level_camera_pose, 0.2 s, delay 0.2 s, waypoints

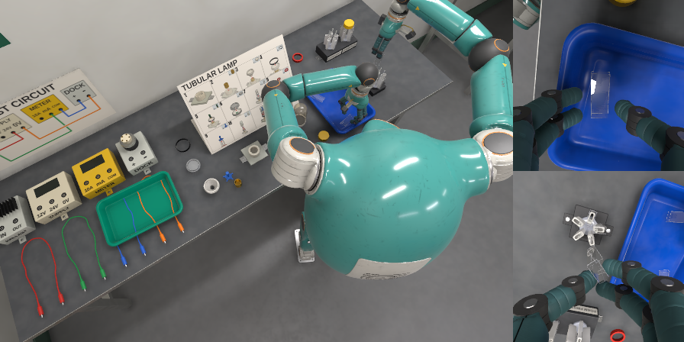R 417 878 839, -3 100 -3, -64 -4 -77, 1, tips 0 -10 145, 12 12 147, -12 4 145. L 319 1020 659, 1 100 -1, -68 1 74, 31, tips 0 25 145, 12 -24 147, -12 -23 147. Base. Camera 1074, -4 92 39, 100 5 0
R604720460497600497436496423001t500500500i500500500m500500500 L580755415501600499432501574031t500500500i500500500m500500500 B500500500

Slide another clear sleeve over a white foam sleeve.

R605723462504600493420499439000t500504498i500492497 Li500501500
